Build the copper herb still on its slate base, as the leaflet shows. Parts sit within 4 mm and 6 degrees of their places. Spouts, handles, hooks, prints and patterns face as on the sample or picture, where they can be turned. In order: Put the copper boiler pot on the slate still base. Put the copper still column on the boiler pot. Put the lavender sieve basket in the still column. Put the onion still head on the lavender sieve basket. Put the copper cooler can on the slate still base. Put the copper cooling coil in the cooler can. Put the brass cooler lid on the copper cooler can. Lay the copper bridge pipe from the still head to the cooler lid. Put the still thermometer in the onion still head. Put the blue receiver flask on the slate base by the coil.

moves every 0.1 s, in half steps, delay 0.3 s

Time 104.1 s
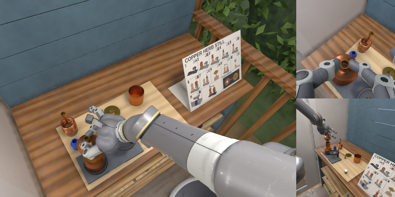C555 R462666325432571520524496597012t500479675i530595676m500514677r470594676e553552252

R501522502
R500522500
R502520499
R502518499
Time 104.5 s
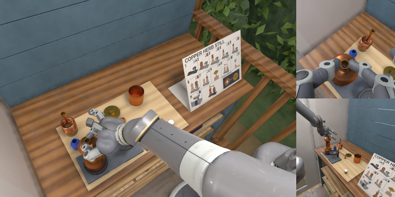C555 R462670325432571520524495597012t500479675i530595676m500514677r470594676e550556250

R501516502
hold
hold
hold
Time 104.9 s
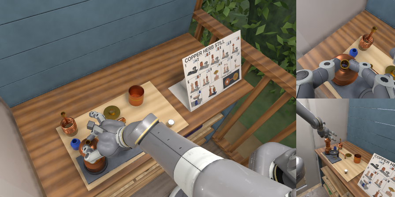C555 R462673325432571520524495597012t500479675i530595676m500514677r470594676e548559248

hold
Rt500509497m500486495
Rt500499500m500499500
Rt500498500m500501500
Rt500497500m500502500
Rt500497500m500503500
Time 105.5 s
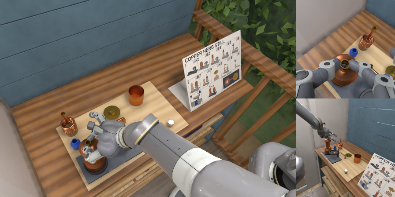C555 R462674325432571520524495597015t500478675i530595676m500516678r470594676e547560248

R500504500t500494500i500509496m500508499r500509496
Ri500517491m500508500r500519490
Rt500498500i500517490r500520488
Rt500500501i500516489r500516489
Ri500514490r500512490
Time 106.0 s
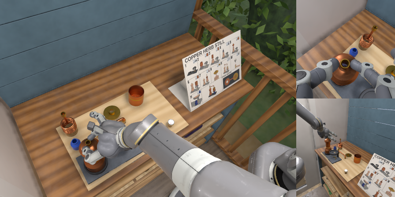C555 R462674325432571520524495597027t500473675i530603672m500523678r470604672e547560248

R504494498i500510492r500509493
R510480497i500506495
R519466502500502500500
R530454512499506498500
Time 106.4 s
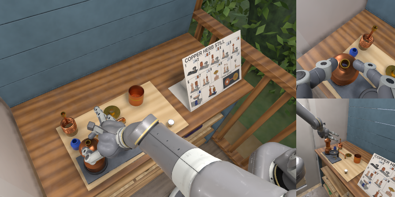C555 R462674325432571520524495597029t500472676i530622660m500525678r470622659e548559248

R543456532498512496500t500492500m500508500
R554470558496518497500t500483500m500517500r500500499
R556490577496518497500t500476500m500523500
R555508584496516497500t500473500m500526500r500501499
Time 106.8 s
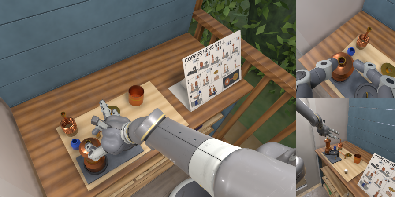C555 R469664328434572523529496596032t500471676i530624657m500527678r470624657e556549252

R551522584496514497500m500519500
R547530586498512496500
R544534588499510498500
R539538588499510498500
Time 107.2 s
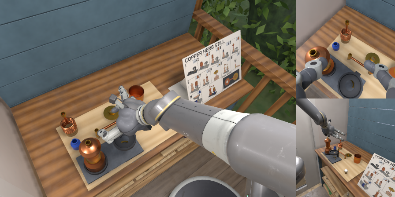C555 R481665346438573529540498592088t500444677i530624657m500555678r470625656e554547260

R536542587498510496500
R535542588499510498500
R532544587499510498500
R531548585499510498500
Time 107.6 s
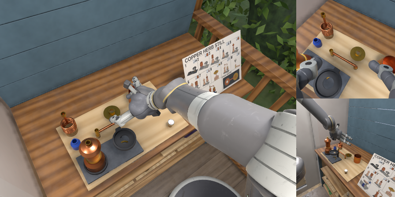C555 R490673365442575532547498588096t500440676i530624657m500559678r470625657e543555271

R530550583499510498500
R530554583499508498500
R529556581499506498500
R528560580500506500500
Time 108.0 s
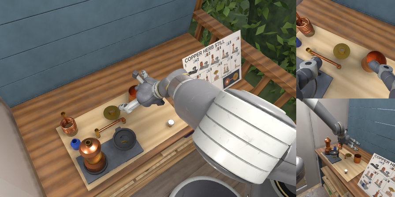C555 R496683384446576536553498585096t500439676i530624657m500559678r470625657e532565285

R526562574500506500500
R525560568500506500500
R516552550
R504542530
